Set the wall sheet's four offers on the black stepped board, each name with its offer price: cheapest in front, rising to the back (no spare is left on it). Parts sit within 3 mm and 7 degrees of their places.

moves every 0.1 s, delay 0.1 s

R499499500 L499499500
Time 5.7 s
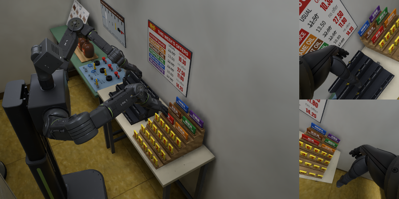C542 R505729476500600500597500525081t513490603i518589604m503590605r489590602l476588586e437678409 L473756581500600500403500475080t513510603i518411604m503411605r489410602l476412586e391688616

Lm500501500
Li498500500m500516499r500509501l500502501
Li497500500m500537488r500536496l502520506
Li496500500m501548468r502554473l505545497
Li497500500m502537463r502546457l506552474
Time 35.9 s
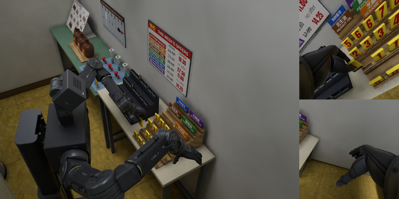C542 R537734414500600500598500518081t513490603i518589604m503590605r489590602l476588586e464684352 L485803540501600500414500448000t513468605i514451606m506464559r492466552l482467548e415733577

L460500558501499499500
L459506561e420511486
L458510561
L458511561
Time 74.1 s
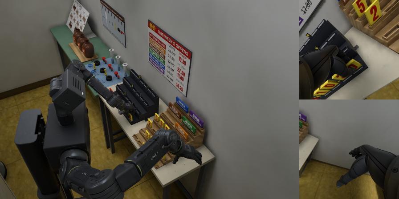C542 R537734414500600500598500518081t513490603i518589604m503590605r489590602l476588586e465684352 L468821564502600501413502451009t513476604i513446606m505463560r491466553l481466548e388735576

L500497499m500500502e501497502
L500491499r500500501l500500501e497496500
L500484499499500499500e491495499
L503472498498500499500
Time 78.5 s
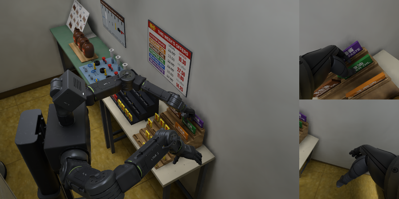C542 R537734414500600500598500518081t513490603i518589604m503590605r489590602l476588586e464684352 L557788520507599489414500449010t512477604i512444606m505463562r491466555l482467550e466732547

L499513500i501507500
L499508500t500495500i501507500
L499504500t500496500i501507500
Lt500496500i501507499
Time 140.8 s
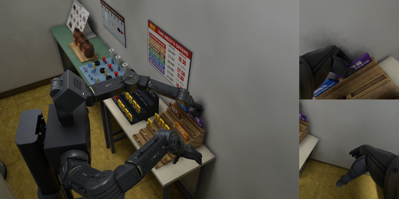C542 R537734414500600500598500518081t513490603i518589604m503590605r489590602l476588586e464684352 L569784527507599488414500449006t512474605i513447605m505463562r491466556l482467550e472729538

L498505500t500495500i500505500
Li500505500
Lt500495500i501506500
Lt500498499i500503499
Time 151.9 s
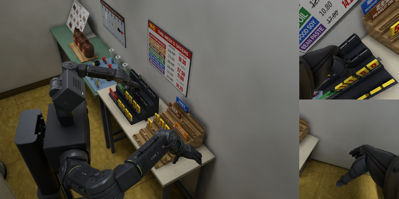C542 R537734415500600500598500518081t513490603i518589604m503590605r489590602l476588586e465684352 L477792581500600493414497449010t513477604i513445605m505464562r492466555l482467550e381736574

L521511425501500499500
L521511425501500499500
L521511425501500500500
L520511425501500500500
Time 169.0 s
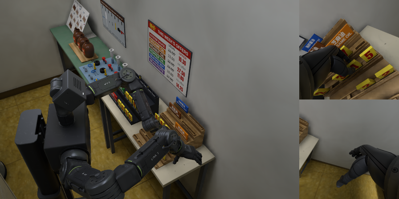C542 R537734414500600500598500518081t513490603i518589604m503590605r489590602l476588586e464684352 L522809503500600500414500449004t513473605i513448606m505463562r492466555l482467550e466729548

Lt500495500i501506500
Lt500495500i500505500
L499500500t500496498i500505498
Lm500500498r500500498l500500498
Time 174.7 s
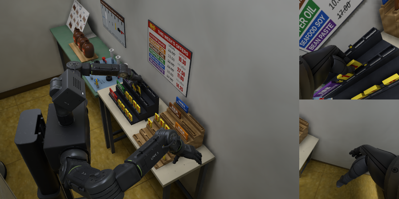C542 R537734415500600500598500518081t513490603i518589604m503590605r489590602l476588586e465684352 L481792603502600501415502447000t513470605i513453605m505463558r492465552l482467547e387737576

L501500501496500507500
L500501500497500507500
L500502500
L499504499
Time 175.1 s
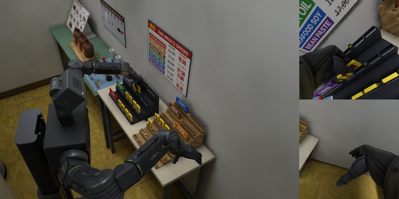C542 R537734415500600500598500518081t513490603i518589604m503590605r489590602l476588586e465684352 L481792603495600497415494447000t513471605i513453605m505463558r492465552l482467547e390735577

L499505499t501495498i501503499
L499506499
L499507499
L499507499
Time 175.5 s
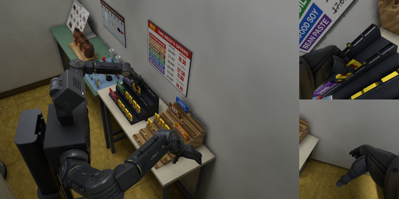C542 R537734415500600500598500518081t513490603i518589604m503590605r489590602l476588586e464684352 L481794603493600497415492447000t513470604i514452606m505463558r492465552l482467547e391735577

L499507499t500497500i500504499
L499505499
hold
hold
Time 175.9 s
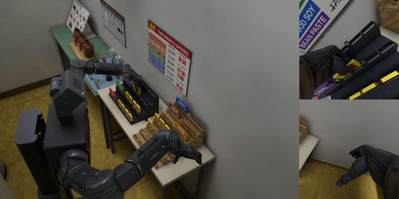C542 R537734415500600500598500518081t513490603i518589604m503590605r489590602l476588586e464684352 L481796603492600497415492447000t513470605i514452606m505463558r492465552l482467547e392734577

hold
Lt500497499i500503499
L499498499t500499500i500501500
Lt500501500i500499500
Lt500502500i500499500
Lt500502500i500498500
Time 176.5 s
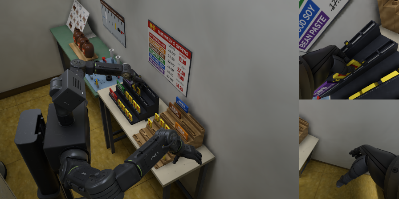C542 R537734415500600500598500518081t513490603i518589604m503590605r489590602l476588586e465684352 L481797603493600497415492447001t513471605i513452606m505463558r492465552l482467547e392734577

Lt500503500i499497500
Lt500505500i499494500m500500501
Lt500505500i499494500m500500502r500500502l500500501
hold
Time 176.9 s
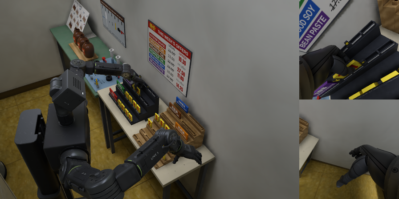C542 R537734415500600500598500518081t513490603i518589604m503590605r489590602l476588586e465684352 L481797603493600497415492447006t512475605i513448606m506463559r492465552l482467547e392734577

Lm500500502r500501502
Lm500500502r500500501l501500501
L500498499r500500501l501500501
L499492499500500499500r500500501l500500501
L500484498l500500501
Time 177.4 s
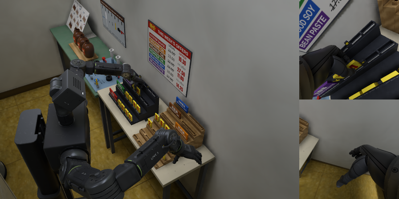C542 R537734415500600500598500518081t513490603i518589604m503590605r489590602l476588586e464684352 L481796603493600497415492447010t512477605i512444606m506463562r492466555l482467549e392734577

L501476493500500498500l500500501
L503472485
L508475470501500498500
L512483456
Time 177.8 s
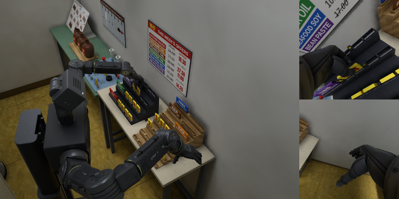C542 R537734415500600500598500518081t513490603i518589604m503590605r489590602l476588586e464684352 L481790601494600497415494447011t512477605i512444606m506463562r492466555l482467550e390735577

L516495443501501498500
L519504435
L521510430501501498500
L521513429
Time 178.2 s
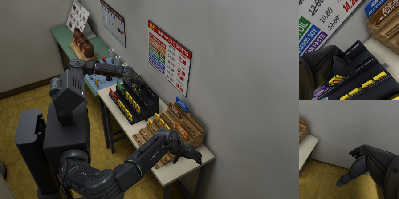C542 R537734414500600500598500518081t513490603i518589604m503590605r489590602l476588586e465684352 L487788584496600499415496448011t512477605i512444606m506463562r492466555l482467550e392734577

L521514428500501498500
L520514428500501498500
L520515429500501498500
L519515433500501498500e556490495
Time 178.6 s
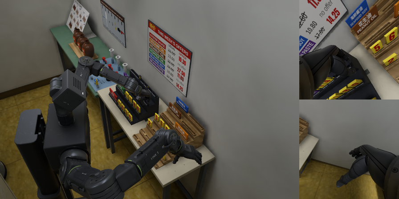C542 R537734414500600500598500518081t513490603i518589604m503590605r489590602l476588586e465684352 L494793562498600500414498448011t512477605i512444606m506463562r492466555l482467550e404730578

L516517442500501498500
L513517454
L508517468
L504516480500500499500
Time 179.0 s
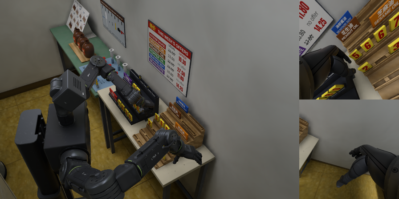C542 R537734414500600500598500518081t513490603i518589604m503590605r489590602l476588586e464684352 L499798544499600500414500449011t512477605i512444606m506463562r492466555l482467550e421728576

L502513489
L500509495
hold
L499502499
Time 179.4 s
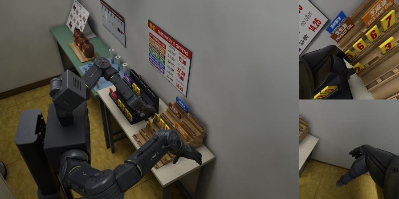C542 R537734414500600500598500518081t513490603i518589604m503590605r489590602l476588586e464684352 L500802540500600500414500449011t512477605i512444606m506463562r492466555l482467550e427729575

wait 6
L499500501
hold
hold
hold
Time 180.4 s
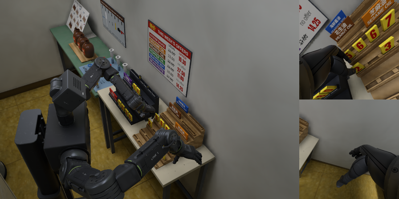C542 R537734414500600500598500518081t513490603i518589604m503590605r489590602l476588586e464684352 L500803540500600500414500449011t512477605i512444606m506463562r492466555l482467550e427730575

hold
L499504499
L499508499
L499514500
L499516500t500495499i501505499
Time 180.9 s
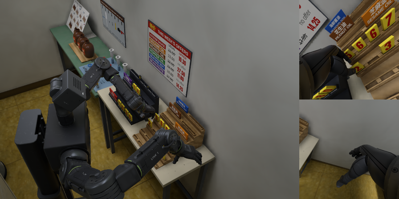C542 R537734414500600500598500518081t513490603i518589604m503590605r489590602l476588586e464684352 L500804540500600500414500449011t512477605i512444606m506463562r492466555l482467550e427730575

L499516500t500493500i501507500
L499513499
L499508499t500495500i500505500
L499504499t500494500i501507500
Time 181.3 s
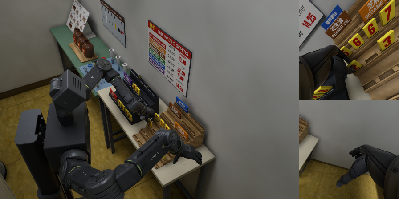C542 R537734414500600500598500518081t513490603i518589604m503590605r489590602l476588586e464684352 L500809540500600500414500449002t512472605i513450606m506463562r492466555l482467550e428732574

Lt500494499i501507499
Lt501497499i501504499
L499500500t501496498i501505498m500500499r500500498l500500499
Lm500500498l500500498
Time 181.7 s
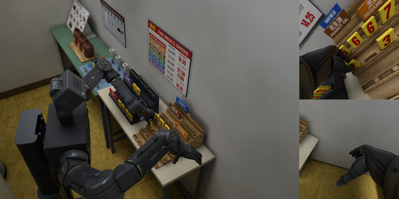C542 R537734414500600500598500518081t513490603i518589604m503590605r489590602l476588586e464684352 L500810540500600500414500449000t512470605i513453606m506463562r492466555l482467550e429732574

L499500500i500504498m500500497r500500497
hold
L499499500
L499493499
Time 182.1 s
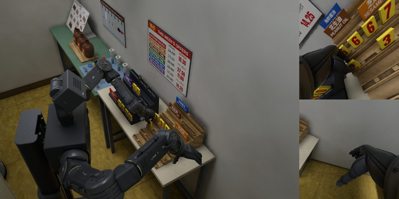C542 R537734414500600500598500518081t513490603i518589604m503590605r489590602l476588586e464684352 L500810540500600500414500449000t513470605i513453606m506463559r492466552l482467548e429732574

L499485500
Re501500500 L498474503e491489503
L496465509501499499500e484488504
L494460520e472488507
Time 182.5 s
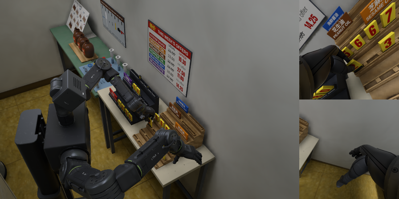C542 R537734414500600500598500518081t513490603i518589604m503590605r489590602l476588586e464684352 L500805541500600500414500449000t513470605i513452605m506463559r492466552l482467548e427731574

L490461534e460493508
L487468548e452499508
L484476559
L483484565500499499500
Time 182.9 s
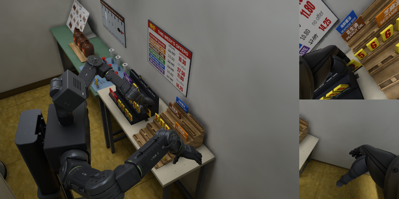C542 R537734414500600500598500518081t513490603i518589604m503590605r489590602l476588586e464684352 L497794552501600501414501448000t513470605i513452605m506463559r492466552l482467548e416728577

L483489568
L483493567
L483495563
L485496555
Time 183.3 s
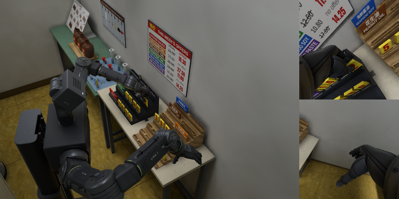C542 R537734414500600500598500518081t513490603i518589604m503590605r489590602l476588586e465684352 L492791573502600500415501448000t513470605i513452605m506463559r492466552l482467548e400731578

L487498545
L491500533
L493503523
L496504513
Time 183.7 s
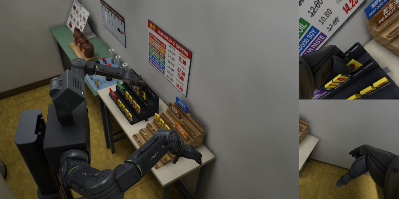C542 R537734415500600500598500518081t513490603i518589604m503590605r489590602l476588586e465684352 L489790587502600500415502448000t513470605i513452605m506463559r492466552l482467548e394733577

L497504507
hold
L499501501501499500500
hold
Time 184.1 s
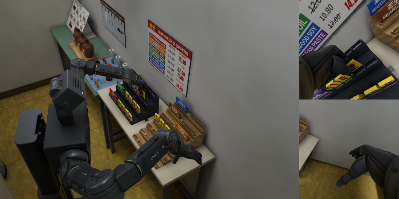C542 R537734415500600500598500518081t513490603i518589604m503590605r489590602l476588586e465684352 L488792590502600501415502447000t513470605i513452605m506463559r492466552l482467548e393733577

hold
hold
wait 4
L499499499500501501500
L499500499499503503500
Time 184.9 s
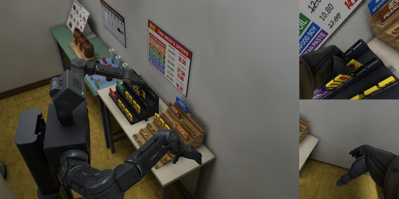C542 R537734415500600500598500518081t513490603i518589604m503590605r489590602l476588586e465684352 L488792590502600501415502447000t513470605i513452605m506463559r492466552l482467548e393733577

L499502499499503503500
L499504499
L499505499
L499505499
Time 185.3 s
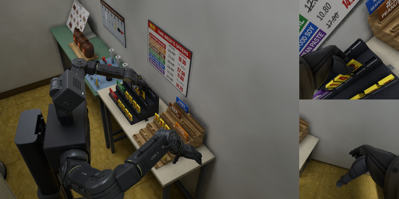C542 R537734415500600500598500518081t513490603i518589604m503590605r489590602l476588586e465684352 L488793590499600501414499449000t513470605i513452605m506463559r492466552l482467548e394733577

L499506499
L499506499
L500506499
L500506499
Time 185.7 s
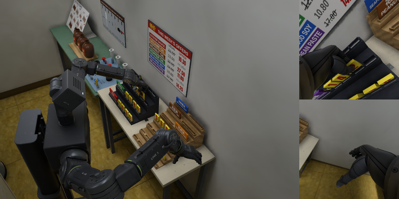C542 R537734415500600500598500518081t513490603i518589604m503590605r489590602l476588586e465684352 L488795590499600500414499449000t513470605i513452605m506463559r492466552l482467548e395733577

hold
L499503499
hold
hold
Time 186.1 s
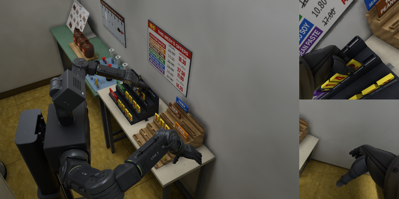C542 R537734415500600500598500518081t513490603i518589604m503590605r489590602l476588586e465684352 L488797590499600500414499449000t513470605i513452605m506463559r492466552l482467548e395733577

hold
L499498500t500498499i500502499
Lt500501500i500501500
Li500499500
Lt500502500i500498500
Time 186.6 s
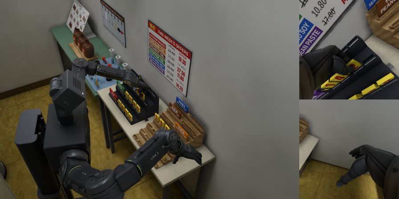C542 R537734414500600500598500518081t513490603i518589604m503590605r489590602l476588586e465684352 L488797590499600500414499449000t513470604i513452605m506463559r492466552l482467548e395733577

Lt500502500i500497500
Lt500503500i499497500
Lt500505500i499494500m500500501r500500501l500500501
Lm500500502r500500502
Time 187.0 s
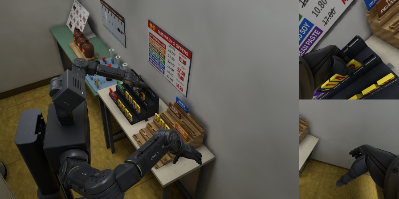C542 R537734415500600500598500518081t513490603i518589604m503590605r489590602l476588586e465684352 L488797591499600500414499449003t513473605i513450606m506463559r492466552l482467548e395733577

hold
Lm500500502r500500502l500500501
L499498499
L499493499
L500486498l501500501
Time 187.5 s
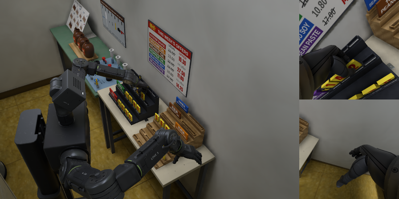C542 R537734415500600500598500518081t513490603i518589604m503590605r489590602l476588586e465684352 L488797591499600500414499449010t513477604i512445605m506463562r492466555l482467549e395733577

L502479493
L506476485
L513478473
L520483460
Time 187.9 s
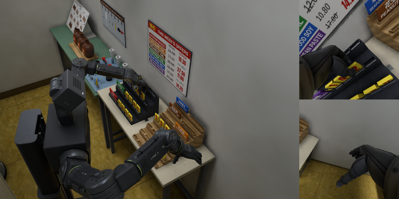C542 R537734415500600500598500518081t513490603i518589604m503590605r489590602l476588586e465684352 L489791589499600501414499449010t513477604i512445605m506463562r492466555l482467550e395733577

L526490450
Re501500501 L530495442500500499500e542487501
L532499438e549485499
L532500438e553483496
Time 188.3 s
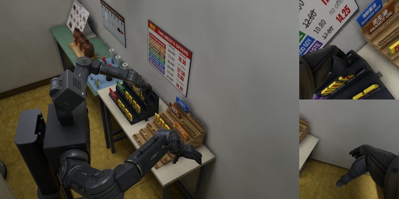C542 R537734415500600500598500518081t513490603i518589604m503590605r489590602l476588586e465684352 L496788575499600501414499449010t513477604i512445605m506463562r492466555l483467550e403730578

L530504441
L528508445
L522514454
L516518465499500499500
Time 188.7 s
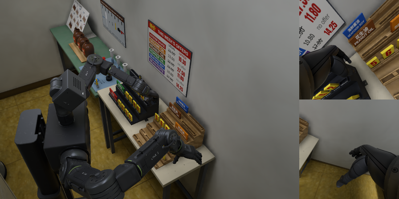C542 R537734414500600500598500518081t513490603i518589604m503590605r489590602l476588586e465684352 L506789556499600501414500449010t513477604i512445605m506463562r492466555l483467550e420726576

L510518477
L505516487
L502512494
L500508497
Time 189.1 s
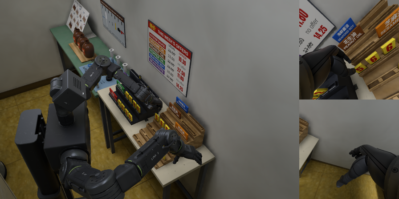C542 R537734414500600500598500518081t513490603i518589604m503590605r489590602l476588586e464684352 L511794547500600500414500449010t513477604i512445605m506463562r492466555l483467550e429726574

L500505499
hold
hold
hold
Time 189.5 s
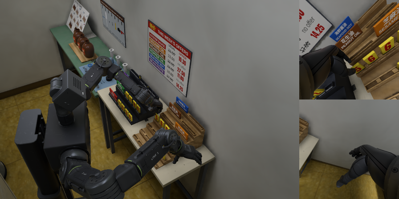C542 R537734414500600500598500518081t513490603i518589604m503590605r489590602l476588586e464684352 L511797547500600500414500449010t513477604i512445605m506463562r492466555l483467550e430727573

hold
L499504500
L499509500
L499514500
L499516500t500497500i500503500e506503498
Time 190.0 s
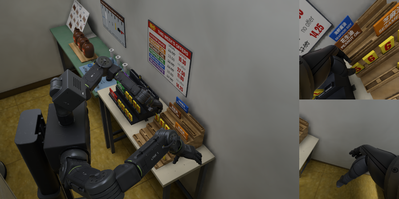C542 R537734414500600500598500518081t513490603i518589604m503590605r489590602l476588586e464684352 L512798547500600500414500449010t513477604i512445605m506463562r492466555l483467550e430728573

L499515500t500495500i501506500e506502498
L499513499t500495500
L499509499t500495500i501506500
Lt500495500i501506500
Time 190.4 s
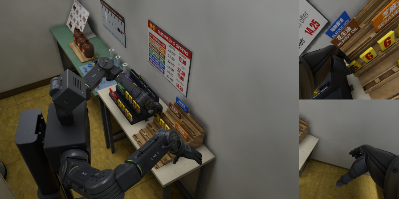C542 R537734414500600500598500518081t513490603i518589604m503590605r489590602l476588586e465683352 L512803547500600500414500449004t513473605i513449606m506463562r492466555l483467550e432729573

Li500505500
Lt500499500
Lt500496498i500504498m500500499r500500499l500500499
Li501504498m500500498r500500498l500500498
